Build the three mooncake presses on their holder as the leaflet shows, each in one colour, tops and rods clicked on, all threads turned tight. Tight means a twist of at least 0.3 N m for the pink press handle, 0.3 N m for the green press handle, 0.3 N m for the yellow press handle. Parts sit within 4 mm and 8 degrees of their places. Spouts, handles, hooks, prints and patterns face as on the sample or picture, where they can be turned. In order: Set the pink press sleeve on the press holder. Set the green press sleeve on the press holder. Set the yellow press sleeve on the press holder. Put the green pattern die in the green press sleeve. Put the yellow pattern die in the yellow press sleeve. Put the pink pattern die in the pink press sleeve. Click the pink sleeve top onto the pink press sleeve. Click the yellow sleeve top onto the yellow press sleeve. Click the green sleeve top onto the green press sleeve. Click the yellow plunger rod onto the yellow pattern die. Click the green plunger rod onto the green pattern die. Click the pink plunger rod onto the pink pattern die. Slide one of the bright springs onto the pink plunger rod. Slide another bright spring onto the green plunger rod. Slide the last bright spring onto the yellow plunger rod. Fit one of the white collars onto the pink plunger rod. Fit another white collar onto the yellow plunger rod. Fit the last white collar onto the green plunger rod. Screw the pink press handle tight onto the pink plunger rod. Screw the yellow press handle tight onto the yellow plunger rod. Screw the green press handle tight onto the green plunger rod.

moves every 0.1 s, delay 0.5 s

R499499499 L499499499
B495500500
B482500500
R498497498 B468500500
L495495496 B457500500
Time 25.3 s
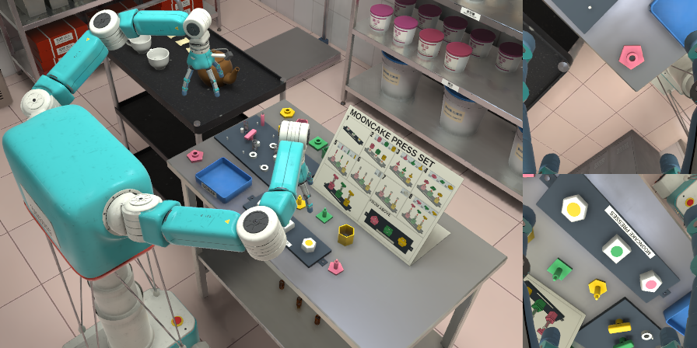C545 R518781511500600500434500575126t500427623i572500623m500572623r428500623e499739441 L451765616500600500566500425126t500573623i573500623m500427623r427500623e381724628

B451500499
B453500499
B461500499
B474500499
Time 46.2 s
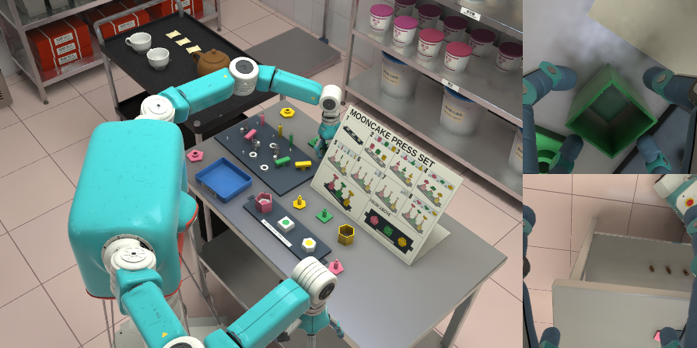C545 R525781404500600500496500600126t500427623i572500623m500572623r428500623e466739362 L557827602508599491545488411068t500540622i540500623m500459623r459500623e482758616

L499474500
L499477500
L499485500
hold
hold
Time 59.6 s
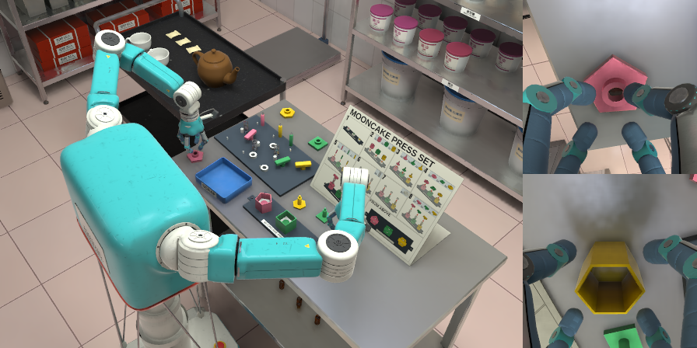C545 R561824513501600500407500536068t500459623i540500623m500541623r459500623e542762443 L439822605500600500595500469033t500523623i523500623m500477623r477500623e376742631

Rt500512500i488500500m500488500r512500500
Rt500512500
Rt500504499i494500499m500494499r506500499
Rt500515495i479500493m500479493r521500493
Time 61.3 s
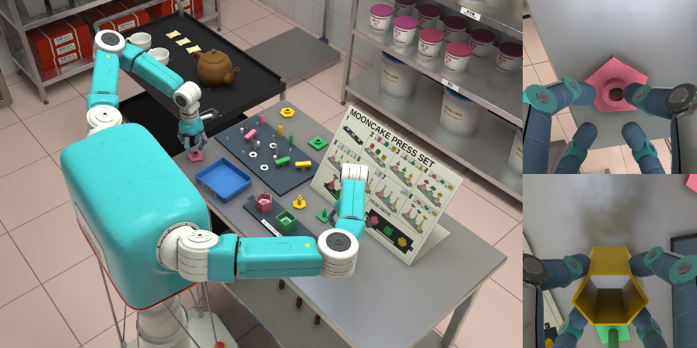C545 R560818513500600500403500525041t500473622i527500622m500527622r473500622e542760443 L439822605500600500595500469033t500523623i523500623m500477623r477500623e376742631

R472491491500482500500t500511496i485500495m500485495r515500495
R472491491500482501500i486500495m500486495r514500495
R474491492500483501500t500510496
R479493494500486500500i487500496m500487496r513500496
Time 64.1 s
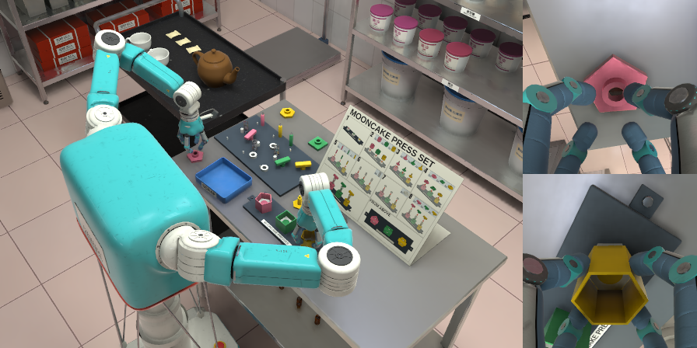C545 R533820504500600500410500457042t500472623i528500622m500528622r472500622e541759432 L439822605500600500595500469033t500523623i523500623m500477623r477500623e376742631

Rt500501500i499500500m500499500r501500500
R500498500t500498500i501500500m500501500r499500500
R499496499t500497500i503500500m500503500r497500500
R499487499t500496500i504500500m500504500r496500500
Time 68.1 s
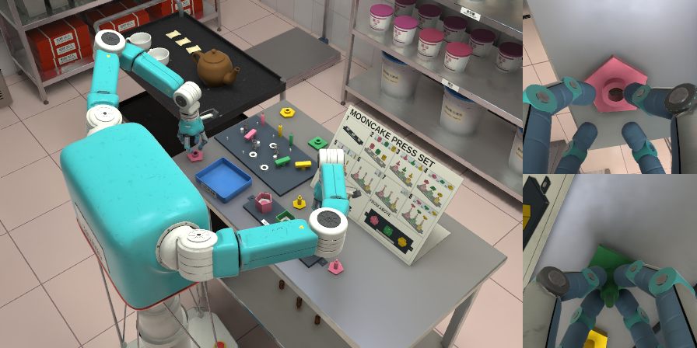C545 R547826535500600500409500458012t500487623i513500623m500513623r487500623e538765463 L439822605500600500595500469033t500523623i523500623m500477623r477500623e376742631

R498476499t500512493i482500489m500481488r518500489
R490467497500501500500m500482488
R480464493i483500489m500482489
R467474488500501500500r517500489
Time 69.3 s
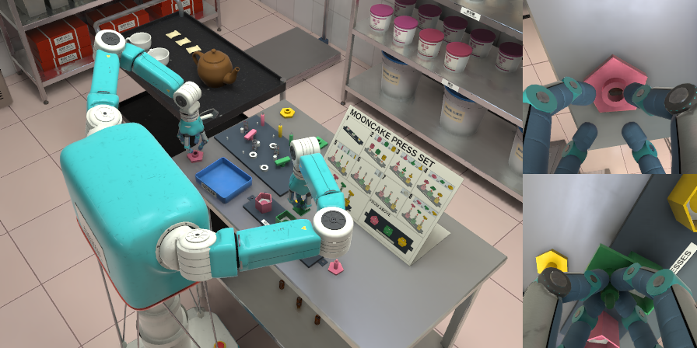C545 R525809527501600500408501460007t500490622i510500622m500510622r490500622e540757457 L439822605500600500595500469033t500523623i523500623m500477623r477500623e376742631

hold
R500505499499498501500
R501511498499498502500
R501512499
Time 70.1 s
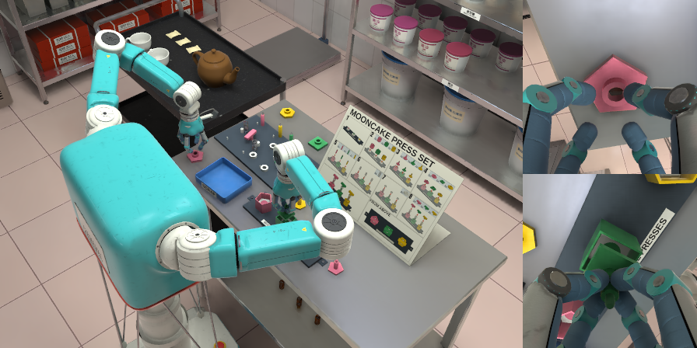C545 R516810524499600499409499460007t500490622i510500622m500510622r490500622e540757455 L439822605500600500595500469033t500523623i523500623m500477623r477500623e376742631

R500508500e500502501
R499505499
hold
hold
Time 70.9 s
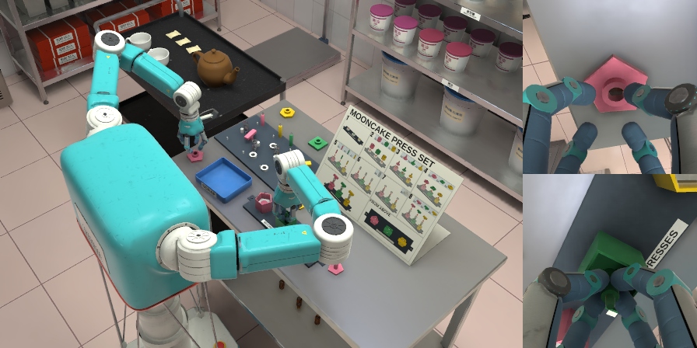C545 R516818523499600499409498459007t500490622i510500622m500510622r490500622e540761455 L439822605500600500595500469033t500523623i523500623m500477623r477500623e376743631

R499496500t500498500i502500500m500502500r498500500
R499489499t500497500i503500500m500503500r497500500
R500480501t500496500i504500500m500504500r496500500
R503474507t500492500i508500500m500508500r492500500
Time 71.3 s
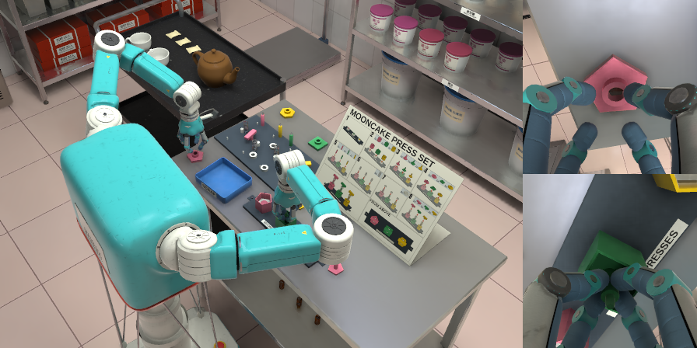C545 R516818523499600499409498459007t500490622i510500622m500511622r489500622e540761455 L439822605500600500595500469033t500523623i523500623m500477623r477500623e376743631

R506476515
R511492527500500499500i506500501
R516508536t500498501r497500501
R517515538501500499500t500499501
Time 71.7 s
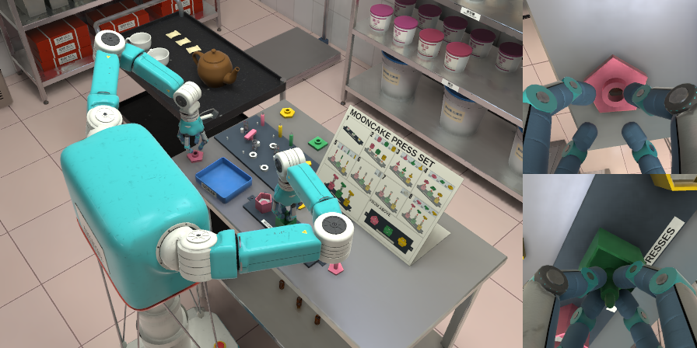C545 R516815523499600499409498459013t500487622i513500622m500513623r487500622e540760455 L439822605500600500595500469033t500523623i523500623m500477623r477500623e376743631

R516515536m500501501
R513511528
R508507520500500499500
R504503510
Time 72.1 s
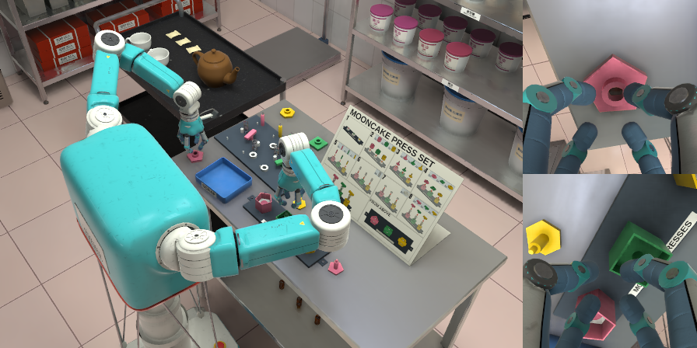C545 R520810532499600499409499459027t500480622i520500623m500520623r480500622e539756461 L439822605500600500595500469033t500523623i523500623m500477623r477500623e376743631

hold
R499498499501500499500
hold
hold
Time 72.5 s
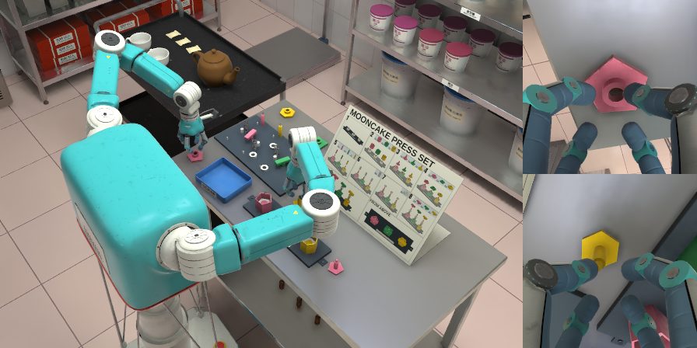C545 R527816547499600499409499459029t500479623i521500623m500521623r479500623e534760474 L439822605500600500595500469033t500523623i523500623m500477623r477500623e376743631

R500510498
R501520498
R500521498
R499516499
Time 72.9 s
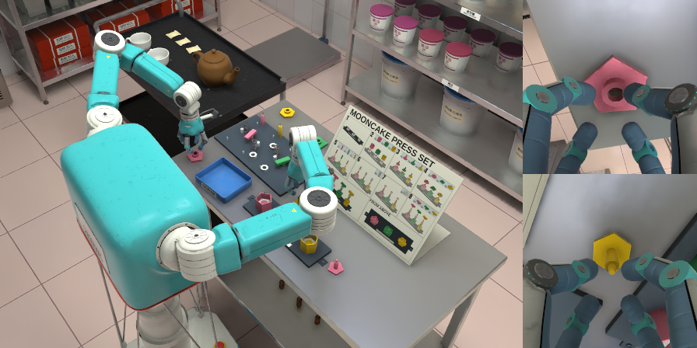C545 R527816549501600500409501459029t500479623i521500623m500522624r479500623e533760476 L439822605500600500595500469033t500523623i523500623m500477623r477500623e376743631

R499508500
hold
R500499499
hold
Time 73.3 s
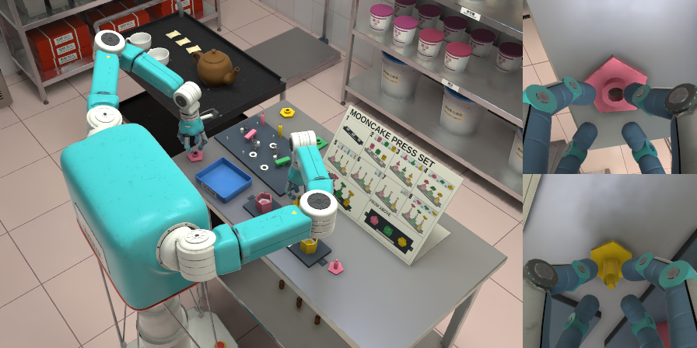C545 R528822548501600500409501459029t500479623i521500623m500522624r479500623e533763476 L439822605500600500595500469033t500523623i523500623m500477623r477500623e376743631

hold
hold
Rt500506500i495500500m500494500r509500500
Rr510500500
Rt500506500i495500500m500494500r506500500
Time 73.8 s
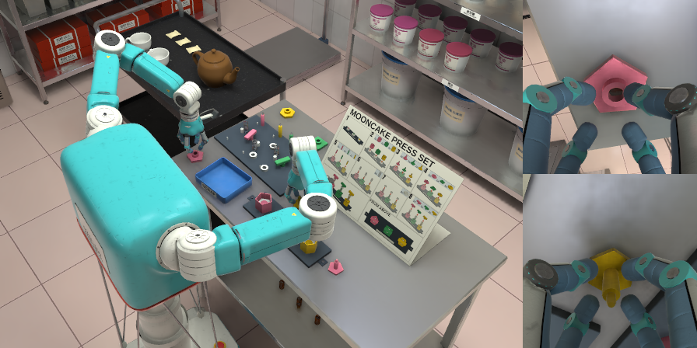C545 R528826548501600500409501459029t500479623i521500623m500522624r479500623e533765476 L439822605500600500595500469033t500523623i523500623m500477623r477500623e376743631

Rt500506500i494500500m500494500r506500500
Ri495500500m500494500
Rt500503499i496500498m500495498r505500498
Rt500509496i487500494m500486493r514500493
Rt500501499i498500499m500498499r501500499
R499493500500501500500r501500500
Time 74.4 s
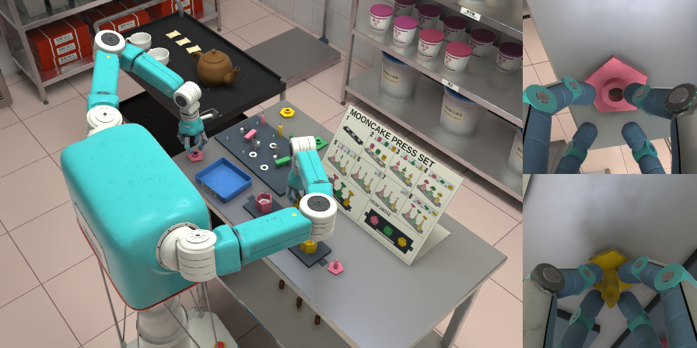C545 R528826548501600500409501459019t500484623i517500623m500517624r486500624e533765476 L439822605500600500595500469033t500523623i523500623m500477623r477500623e376743631

R499482500500502500500t500503498i495500497m500494497r506500497
R500472495500504500500t500508496i490500495m500488494r512500494
R500465486500508500500
R502469472500511500500t500508496i489500494m500488493r513500493
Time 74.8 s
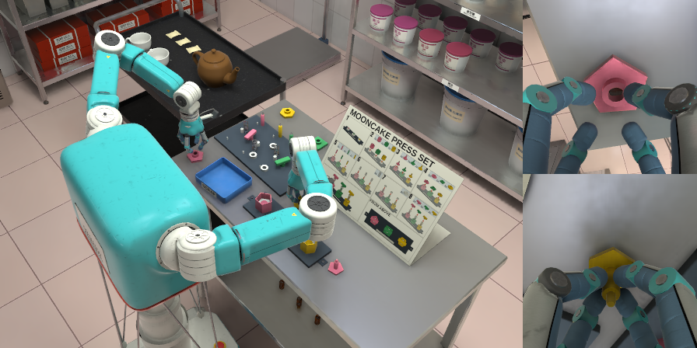C545 R528826548501600500409501459009t500489623i512500623m500512623r490500623e533765476 L439822605500600500595500469033t500523623i523500623m500477623r477500623e376743631

R504481457500512500500r512500493
R505491449500512500500
R505494447500511501500m500489494
R504494448499511501500
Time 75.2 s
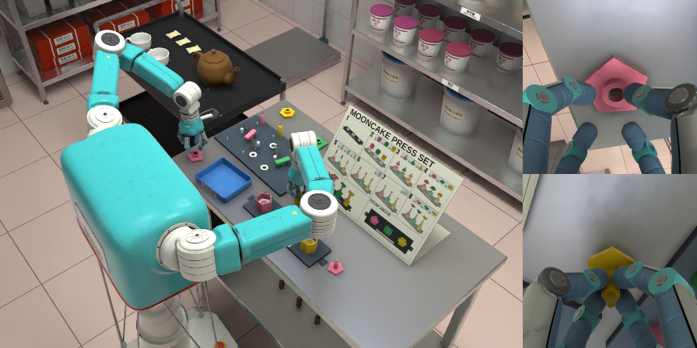C545 R528819547501600500408500462009t500489623i512500622m500511623r490500623e534762475 L439822605500600500595500469033t500523623i523500623m500477623r477500623e376743631

R504494449499511500500
R504494456500509500500
R503495467500507500500
R501497480499504500500
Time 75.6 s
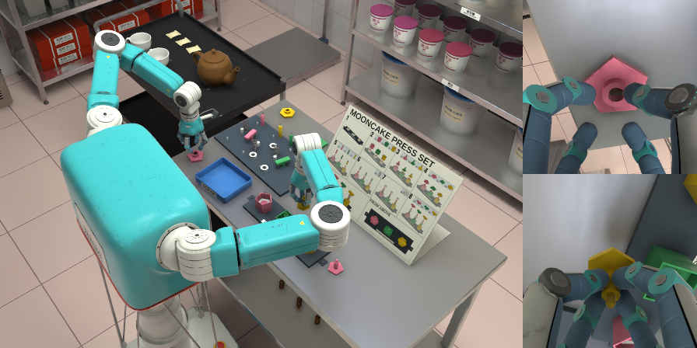C545 R530810531501600500402501479008t500489622i512500622m500511622r490500623e540757459 L439822605500600500595500469033t500523623i523500623m500477623r477500623e376743631

R500498492
hold
R500499500500500500500
hold
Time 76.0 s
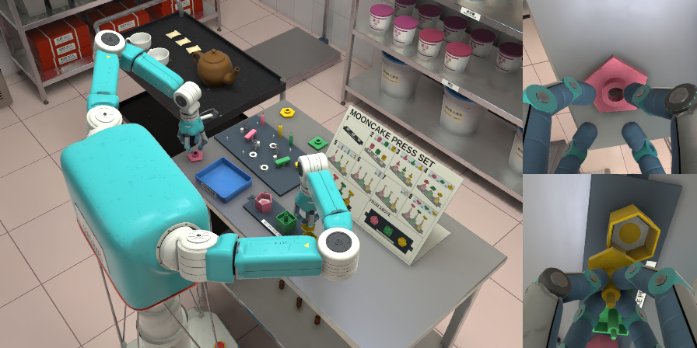C545 R532808509501600500400501494008t500489622i512500622m500511622r490500623e542754437 L439822605500600500595500469033t500523623i523500623m500477623r477500623e376743631

R499502499501502501500
R500508499503504501500
R500511499503504500500
R499510499
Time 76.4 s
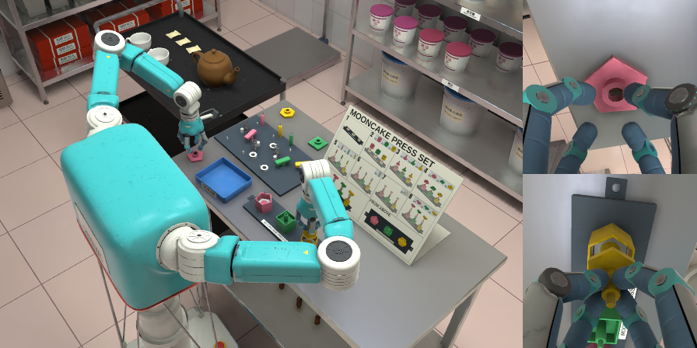C545 R533808504501600499400501498008t500489622i512500622m500511622r490500623e541753432 L439822605500600500595500469033t500523623i523500623m500477623r477500623e376743631

R499509500
R499510500
R500511499
R500510499
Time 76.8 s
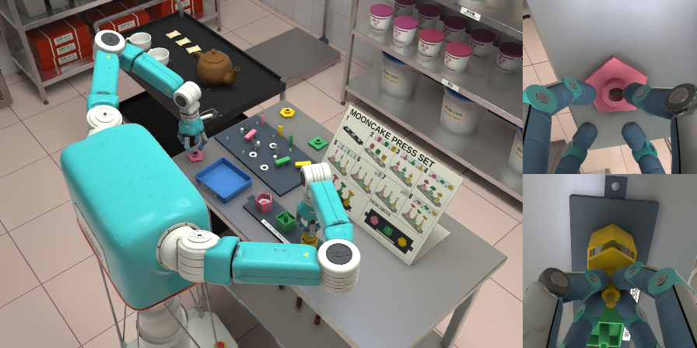C545 R533811504500600502400500502008t500489622i512500622m500511622r490500623e541755431 L439822605500600500595500469033t500523623i523500623m500477623r477500623e376743631

R499506499
R499502499
hold
hold
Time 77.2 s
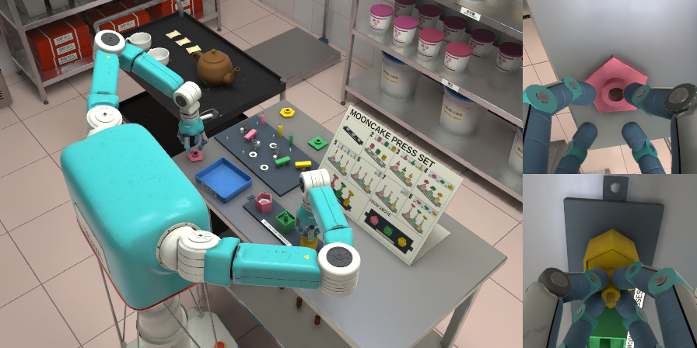C545 R533816504500600502400500503008t500489622i512500622m500511622r490500623e541757430 L439822605500600500595500469033t500523623i523500623m500477623r477500623e376743631

Rt500504498i494500497m500494497r506500497
R500498500t500499500i499500500m500499500r501500500
Rt500498500i502500500m500501500r499500500
R499496499t500497500i503500500m500503500r497500500
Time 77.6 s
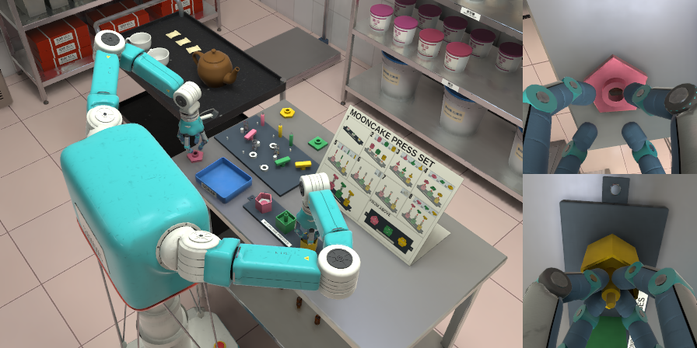C545 R533818504500600503400500503008t500489622i512500622m500511622r490500623e541759430 L439822605500600500595500469033t500523623i523500623m500477623r477500623e376743631

R499488499t500497500i504500500m500504500r496500500
R500480499t500493500i508500500m500508500r490500500
R504475495t500493500i506500500
R510475489m500506500
R519491480499500500500t500497500
R527508473i501500501
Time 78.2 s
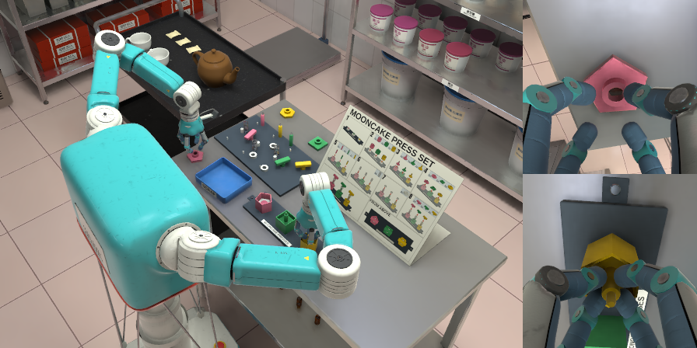C545 R533817504500600502400500503013t500487623i514500622m500513623r488500623e541759430 L439822605500600500595500469033t500523623i523500623m500477623r477500623e376743631

R529515469499500500500i501500501e493500474
R527515471
R520511478499500500500
R513507485
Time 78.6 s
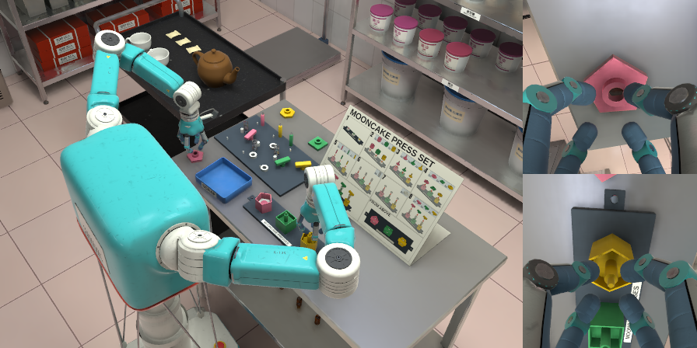C545 R536808500500600502400500503027t500480623i520500622m500520623r480500623e541754427 L439822605500600500595500469033t500523623i523500623m500477623r477500623e376743631

R507503492
hold
hold
hold
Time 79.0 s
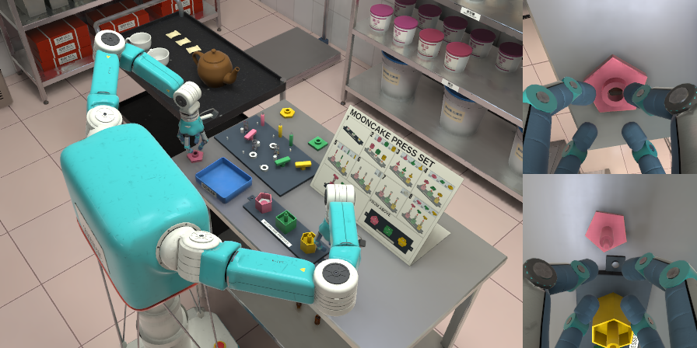C545 R549815488500600501400500503029t500479623i521500623m500521623r479500623e538754417 L439822605500600500595500469033t500523623i523500623m500477623r477500623e376743631

R499505502499500499500
R500512504
R500516503
R499517500
R499514499
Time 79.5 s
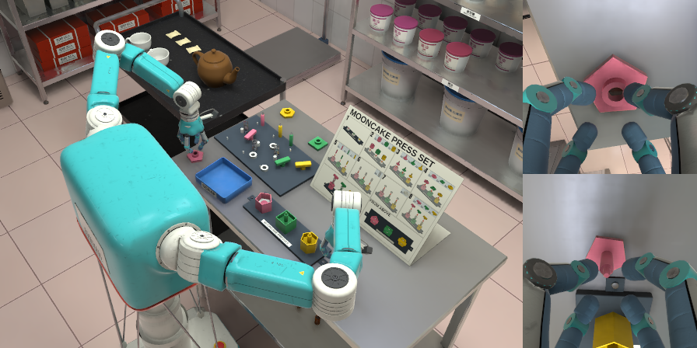C545 R551816485500600500400500503029t500479623i521500623m500521623r479500623e537754414 L439822605500600500595500469033t500523623i523500623m500477623r477500623e376743631

R499509499
R500504500
R500501500
hold
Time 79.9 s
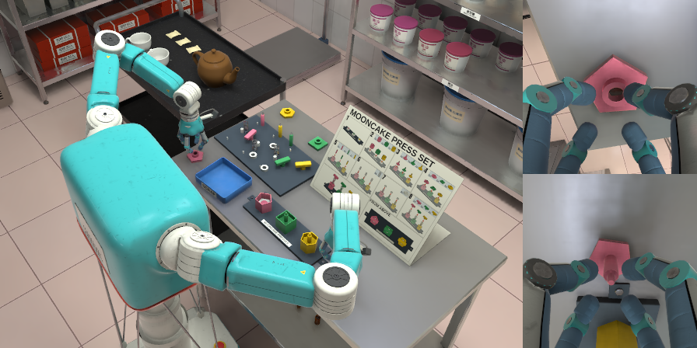C545 R552821487500600499400500503029t500479623i521500623m500521623r479500623e538757416 L439822605500600500595500469033t500523623i523500623m500477623r477500623e376743631

hold
Rt500503500i495500500m500496500r504500500
Rt500510500m500490500r510500500
Ri494500500m500490500r508500500
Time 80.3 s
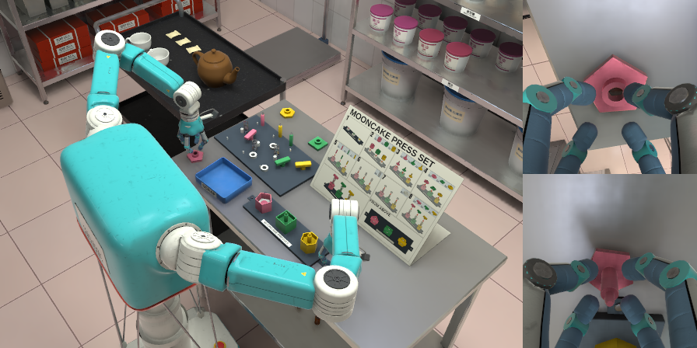C545 R551826486500600499400500503029t500479623i521500623m500521623r479500623e538759416 L439822605500600500595500469033t500523623i523500623m500477623r477500623e376743631

Rt500504501i494500500m500495500
Rt500503501i494500500m500496500r504500500
Rt500504498i493500497m500494497r507500497
Rt500512494i485500491m500483491r517500491
Rt500515491i480500487m500478487r522500487
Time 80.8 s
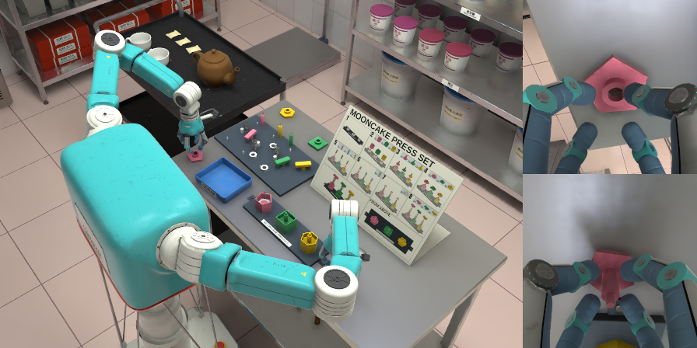C545 R552826486500600500400500503026t500480623i520500623m500520623r480500623e538759416 L439822605500600500595500469033t500523623i523500623m500477623r477500623e376743631

R499496500t500512493i485500491m500482490r517500490
R499487500500499500500t500510495i487500493m500484492r514500492
R499476500500497500500t500509495i488500493m500486492r513500493
R498464501500492500500i489500494r512500493
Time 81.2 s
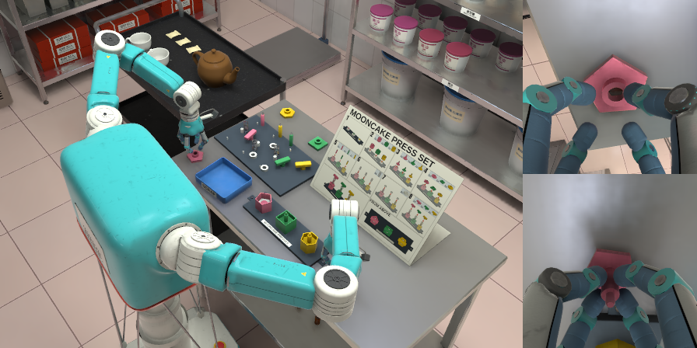C545 R552826486500600500400500503012t500487624i513500624m500513624r487500623e538759416 L439822605500600500595500469033t500523623i523500623m500477623r477500623e376743631

R495456505500487500500t500508496i490500495m500488493r511500494
R485462516500484500500t500507496i491500495m500488494r510500495
R474474528500483500500t500505497i495500497m500492496r506500497
R468484536500484500500m500493496e508496533
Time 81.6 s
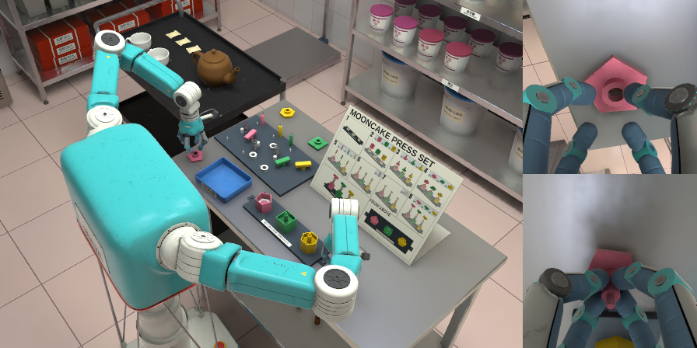C545 R552824487500600500400500502007t500490623i511500622m500511623r490500622e538758416 L439822605500600500595500469033t500523623i523500623m500477623r477500623e376743631

R466490539500485500500t500505498e507497538
R465493539500485500500i493500497m501491496 Le502499499
R464493539500485501500t500506497i492500497m501490495r508500496
R464491539500485500500m501490495
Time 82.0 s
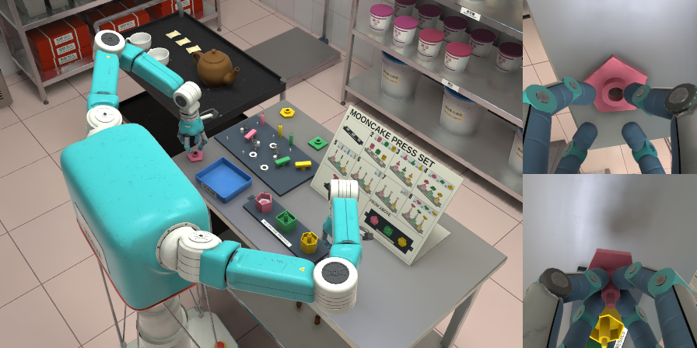C545 R548808490501600500401501485008t500489623i512500622m500511623r490500622e538752418 L439822605500600500595500469033t500523623i523500623m500477623r477500623e376743631

R464494538500485500500i493500497m501491495
R465493539501485500500m501491496r507500497
R465493539501486500500t500505498i494500497m501492496
R465492539500486500500m501492496r506500497
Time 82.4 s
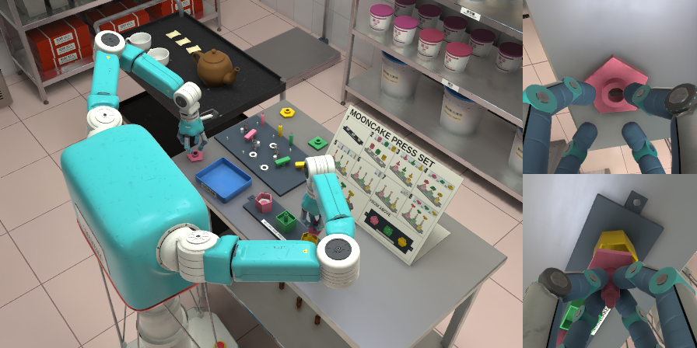C545 R534803506501600499408501462009t500489623i512500622m500511623r490500623e541751434 L439823605500600500595500469033t500523623i523500623m500477623r477500623e376742631

R465495538500485500500m501492496
R469505533500484500500t500504498i495500498m501493497
R476516526500484500500i496500498m501493497r505500497
R487521515501487500500i497500498m501494497r504500498
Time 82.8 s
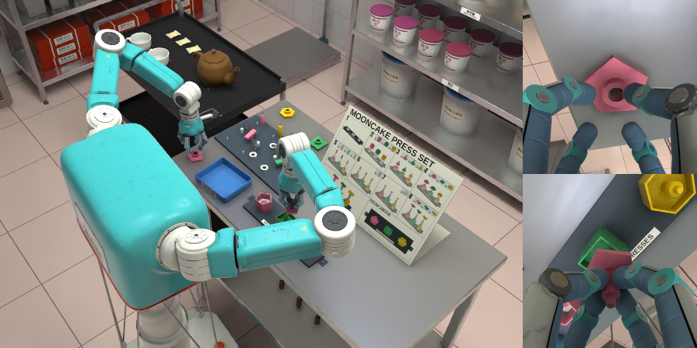C545 R518800523501600500419501441008t500489623i512500623m500511623r490500623e540750454 L439822605500600500595500469033t500523623i523500623m500477623r477500623e376742631

R494521505501491500500t500503498m501494497
R498512501501495500500m501494497
Rt500504498i496500498m501494497
Rt500505498i494500498m501492496r506500497
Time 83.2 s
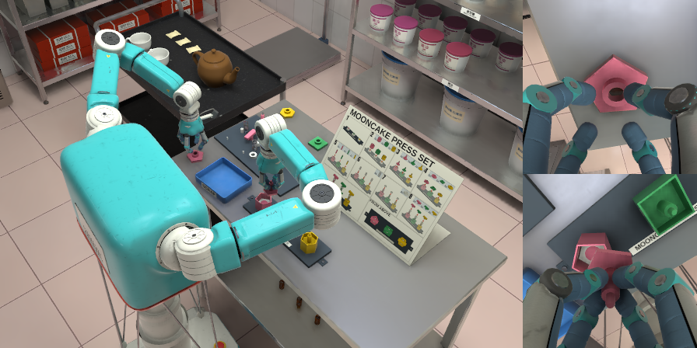C545 R503800539501600499435500424009t500489623i512500623m500511623r489500623e534751474 L439822605500600500595500469033t500523623i523500623m500477623r477500623e376742631

Rt500506497i493500497m502490495r508500496
Rm502490495
R500499499m502491495
Rm502491495r507500496
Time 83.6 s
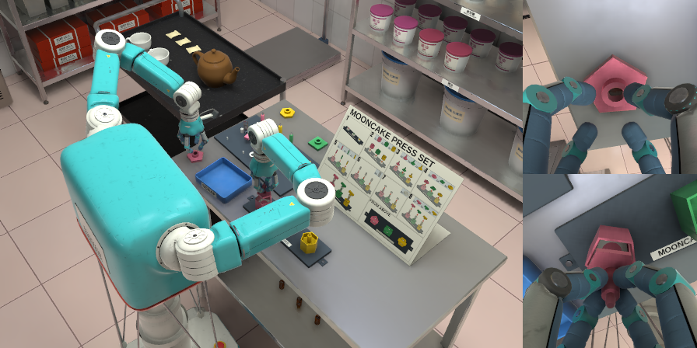C545 R499808544501600500447501415009t500489623i513500622m500511623r489500623e532755479 L439822605500600500595500469033t500523623i523500623m500477623r477500623e376742631

R500499499i494500497m502491495
Rm502492496r506500497
Rm502491496
Rm502491496r507500497
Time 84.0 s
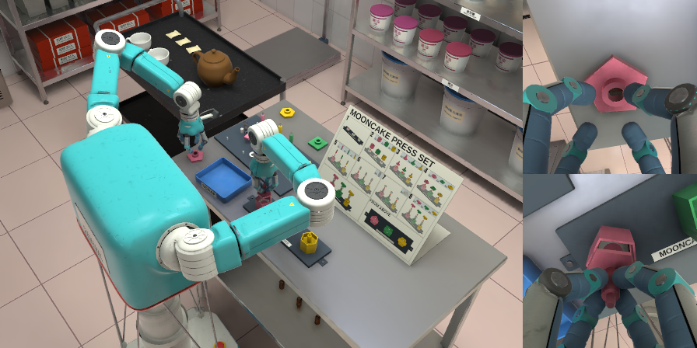C545 R499808544501600500447501415008t500489623i512500623m500511623r489500623e532755479 L439822605500600500595500469033t500523623i523500623m500477623r477500623e376742631

Rm502491495
R499502499499501501500m502491495
R499507498499503502500m502491495
R499510498m502491495
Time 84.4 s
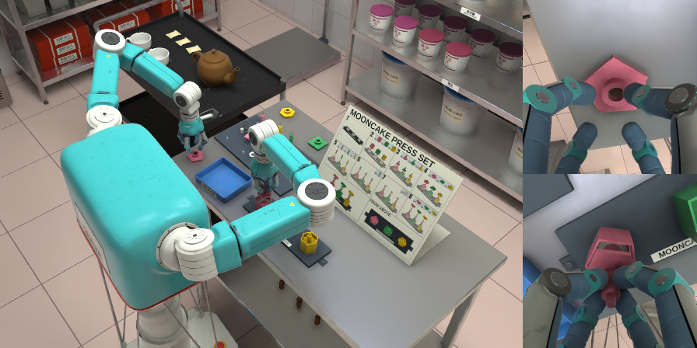C545 R500809544501600500447501415008t500489623i512500623m500511623r490500622e532755479 L439822605500600500595500469033t500523623i523500623m500477623r477500623e376742631

R500509498m502491496r506500497
R499509499m502491496
R499510499m502491496
R499510499m502491495
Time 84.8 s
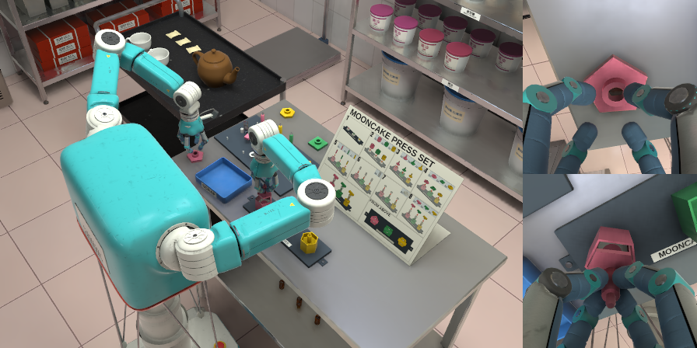C545 R500809544500600500446500416008t500489623i512500622m500511623r489500623e532756479 L439822605500600500595500469033t500523623i523500623m500477623r477500623e376742631

R499509500m502491495
R500506500m502491495
R500502499m502492496
Rm502491496
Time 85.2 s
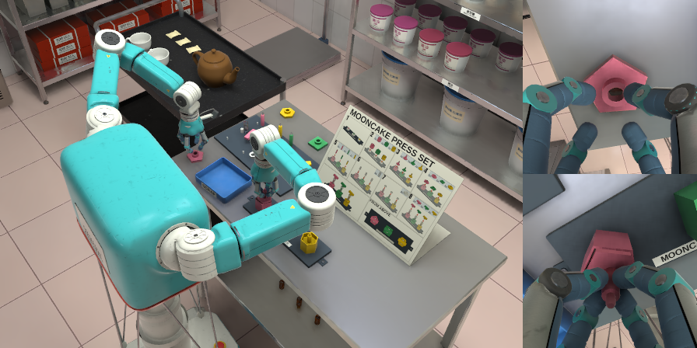C545 R500814543499600499444499417009t500489623i512500622m500511623r489500623e532759478 L439822605500600500595500469033t500523623i523500623m500477623r477500623e376742631

Rm502491496
Rm502491495
Rt500503499i497500499m501495498r503500499 L500503498
R499498500t500500499i499500500m500500499r501500500 L502512496
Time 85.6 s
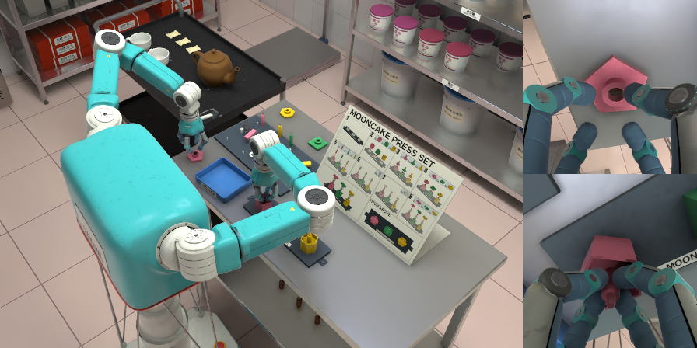C545 R499818543499600499444499417008t500489623i512500622m500511623r489500623e532761478 L439822605500600500595500469033t500523623i523500623m500477623r477500623e376742631

Rt500498500i502500500m500502500r498500500 L502516496
R500497500t500497500i503500500m500503500r497500500 L501515498
R499492499t500496500i504500500m500504500r496500500 L500510499
R499484499t500493500i507500500m500507500r492500500 L499504499
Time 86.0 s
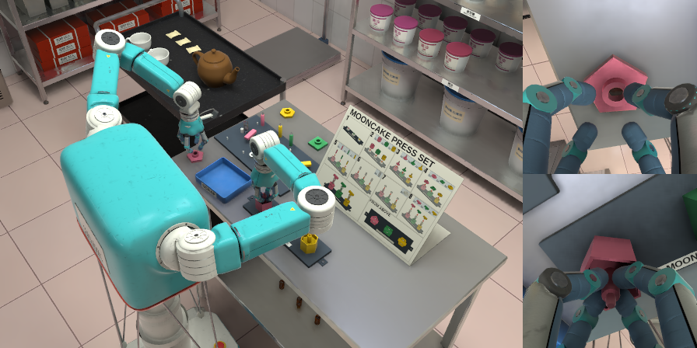C545 R500818543499600499444499417008t500489623i512500622m500511623r489500623e532761478 L439822605500600500595500469033t500523623i523500623m500477623r477500623e376742631

R503476499i505500500
R510470499i504500500
R522475497 Lr499500500
R536489495
